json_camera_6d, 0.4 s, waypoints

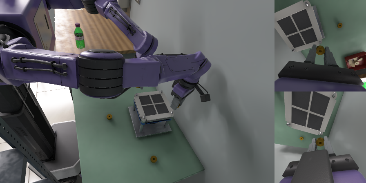R 170 56 659, -13 69 71, 73 -42 54, 27. L 5 -32 715, -13 69 71, -96 -25 8, 29. Base. Camera 696, 13 -69 -71
{"right": {"position": [0.170, 0.056, 0.659], "rotation": [-0.675, -0.587, 0.447, 0.727, -0.424, 0.541], "gripper": 0.027}, "left": {"position": [0.005, -0.032, 0.715], "rotation": [-0.235, 0.678, -0.696, -0.964, -0.255, 0.077], "gripper": 0.029}, "base": [0.000, 0.000, 0.000]}

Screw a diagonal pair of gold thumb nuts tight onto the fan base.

{"right": {"position": [0.170, 0.058, 0.666], "rotation": [-0.674, -0.588, 0.447, 0.728, -0.425, 0.539], "gripper": 0.000}, "left": {"position": [0.004, -0.025, 0.718], "rotation": [-0.236, 0.677, -0.697, -0.964, -0.255, 0.079], "gripper": 0.000}, "base": [0.000, 0.000, 0.000]}
